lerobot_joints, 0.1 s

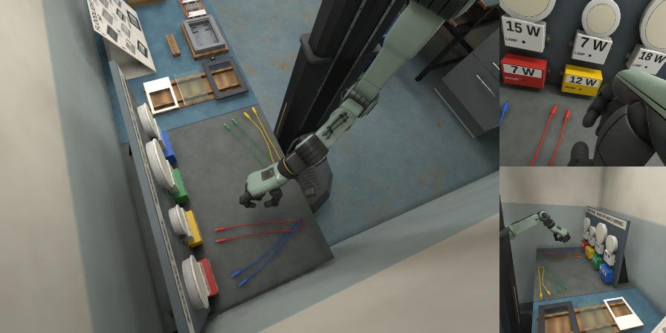R joints 56 -11 123 -14 -73 51, 315 -380 155, 33 -7 -94, -20 -98 0, 12, tips 22 34 129, 23 78 130, 8 52 90, -13 48 79. Torso joints 744. Base. Camera 471 -509 946, -35 15 -92, 24 97 7
{"j1.pos": 56.1, "j2.pos": -11.0, "j3.pos": 123.1, "j4.pos": -14.1, "j5.pos": -73.2, "j6.pos": 51.2, "grip.pos": 11, "thumb_x.pos": 22.3, "thumb_y.pos": 34.1, "thumb_z.pos": 129.1, "index_x.pos": 23.4, "index_y.pos": 78.4, "index_z.pos": 130.4, "middle_x.pos": 7.8, "middle_y.pos": 52.4, "middle_z.pos": 89.6, "ring_x.pos": -13.5, "ring_y.pos": 48.2, "ring_z.pos": 79.4, "t1.pos": 744.1, "forward.pos": 0.0, "left.pos": 0.0, "turn_left.pos": 0.0}

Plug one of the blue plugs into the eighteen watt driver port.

{"j1.pos": 56.5, "j2.pos": -11.1, "j3.pos": 123.3, "j4.pos": -13.8, "j5.pos": -73.1, "j6.pos": 50.9, "grip.pos": 11, "thumb_x.pos": 22.3, "thumb_y.pos": 33.7, "thumb_z.pos": 129.3, "index_x.pos": 23.6, "index_y.pos": 78.9, "index_z.pos": 130.6, "middle_x.pos": 7.8, "middle_y.pos": 52.5, "middle_z.pos": 89.6, "ring_x.pos": -13.5, "ring_y.pos": 48.2, "ring_z.pos": 79.3, "t1.pos": 744.1, "forward.pos": 30.5, "left.pos": 0.0, "turn_left.pos": 0.0}
